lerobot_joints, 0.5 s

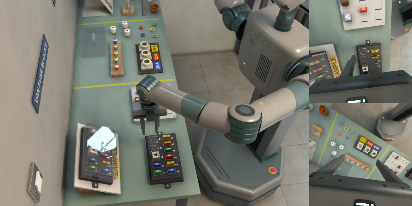R joints -3 116 18 103 119 -97 19, 437 -541 299, 0 0 -100, 0 100 0, 128. L joints 104 13 -104 81 -75 82 -44, 656 17 106, 0 1 -100, -94 34 0, 42. Torso joints 642. Camera 968 679 1174, -29 -57 -77, -89 46 -1
{"right_j1.pos": -2.6, "right_j2.pos": 115.8, "right_j3.pos": 17.7, "right_j4.pos": 102.6, "right_j5.pos": 118.6, "right_j6.pos": -97.4, "right_j7.pos": 19.2, "right_grip.pos": 100, "left_j1.pos": 104.2, "left_j2.pos": 13.5, "left_j3.pos": -103.7, "left_j4.pos": 81.3, "left_j5.pos": -74.8, "left_j6.pos": 82.4, "left_j7.pos": -44.5, "left_grip.pos": 33, "t1.pos": 641.9}

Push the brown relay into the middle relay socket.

{"right_j1.pos": -2.5, "right_j2.pos": 115.9, "right_j3.pos": 17.7, "right_j4.pos": 102.7, "right_j5.pos": 118.7, "right_j6.pos": -97.4, "right_j7.pos": 19.3, "right_grip.pos": 100, "left_j1.pos": 103.9, "left_j2.pos": -2.9, "left_j3.pos": -102.8, "left_j4.pos": 71.1, "left_j5.pos": -72.5, "left_j6.pos": 82.0, "left_j7.pos": -36.9, "left_grip.pos": 33, "t1.pos": 641.8}
